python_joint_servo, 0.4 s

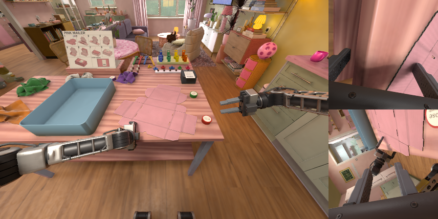R joints 89 59 -122 67 0 72 -20, 486 -272 967, 8 93 -35, -14 -33 -93, 40. L joints 43 43 -83 106 11 -65 -9, 460 166 779, 61 1 -80, 80 2 61, 110. Torso joints 443. Base. Head 0 45. Camera 122 0 1318, 71 0 -71, 0 -100 0
right.servo_j([1.545, 1.028, -2.124, 1.173, -0.002, 1.255, -0.348])
right.gripper.move(0.040)
left.servo_j([0.746, 0.752, -1.445, 1.854, 0.198, -1.128, -0.160])
left.gripper.move(0.110)
torso.move(0.443)
base.move(0.000, 0.000, 0.000)
head.move(0.001, 0.787)

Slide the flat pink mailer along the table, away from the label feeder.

right.servo_j([1.547, 1.028, -2.124, 1.173, -0.003, 1.256, -0.345])
left.servo_j([0.659, 0.800, -1.473, 2.005, 0.113, -1.217, -0.091])
head.move(0.002, 0.787)
